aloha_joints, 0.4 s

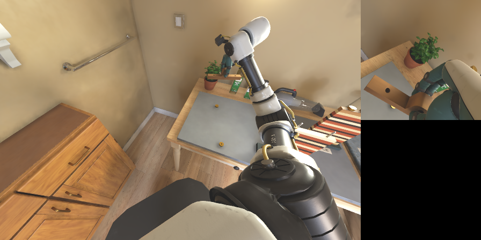R joints 36 58 106 41 -103 35, 474 -519 347, 0 -1 -100, 87 -50 0, 17, tips 13 26 124, 23 57 125, 5 57 125, -10 43 56, -22 42 51. Torso joints 340. Base. Head -29 49. Camera 80 -43 666, 55 -31 -78, -48 -88 2
[0.636, 1.010, 1.848, 0.717, -1.797, 0.602, 0.17, 0.013, 0.026, 0.124, 0.023, 0.057, 0.125, 0.005, 0.057, 0.125, -0.010, 0.043, 0.056, -0.022, 0.042, 0.051, 0.340, 0.000, 0.000, 0.000, -0.498, 0.850]

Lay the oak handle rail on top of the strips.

[0.608, 1.058, 1.868, 0.763, -1.771, 0.635, 0.02, 0.015, 0.047, 0.117, 0.022, 0.048, 0.121, 0.005, 0.047, 0.120, -0.010, 0.043, 0.056, -0.022, 0.042, 0.051, 0.341, -0.049, -0.010, -0.090, -0.498, 0.849]
